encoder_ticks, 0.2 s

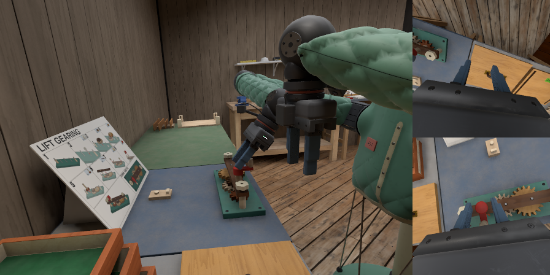R joints 112 17 -95 115 -109 86 98, 684 142 136, 62 3 -78, 4 -100 0, 43. L joints 105 68 -75 120 -71 111 -114, 592 369 215, 0 0 -100, -16 99 0, 46. Torso joints 475. Base. Camera 760 764 380, 2 -97 -25, -100 0 -7
3322,2242,963,3360,803,3027,3160,43,3242,2818,1193,3410,1246,3314,746,46,475,0,0,2048

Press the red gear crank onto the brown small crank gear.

3349,2281,978,3390,834,3035,3146,43,3243,2817,1193,3410,1246,3315,747,46,474,0,0,2048
